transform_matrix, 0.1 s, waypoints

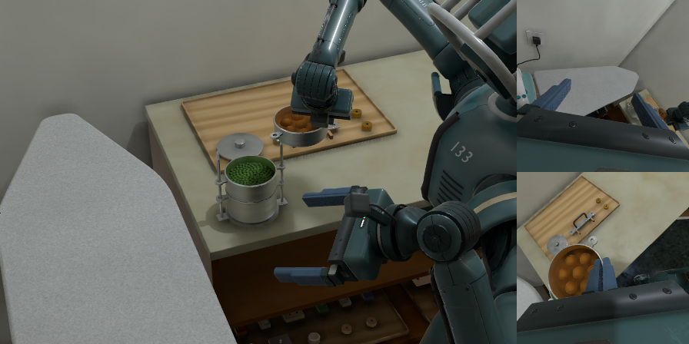R 330 -274 249, -11 -62 -78, -99 16 1, 4. L 362 312 450, 84 -36 -40, -27 -92 28, 110. Base. Camera 333 1161 1199, 8 -79 -60, -100 -8 -2
right matrix: -0.120 -0.987 -0.106 0.330 -0.768 0.160 -0.621 -0.274 0.629 0.007 -0.777 0.249; gripper: 0.004
left matrix: 0.468 -0.266 0.843 0.362 0.133 -0.922 -0.364 0.312 0.874 0.283 -0.396 0.450; gripper: 0.110
base: 0.000 0.000 0.000

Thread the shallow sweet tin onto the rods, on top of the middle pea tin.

right matrix: -0.271 -0.934 -0.231 0.291 -0.734 0.356 -0.579 -0.204 0.623 0.012 -0.782 0.242; gripper: 0.000
left matrix: 0.467 -0.267 0.843 0.362 0.133 -0.921 -0.365 0.312 0.874 0.283 -0.395 0.450
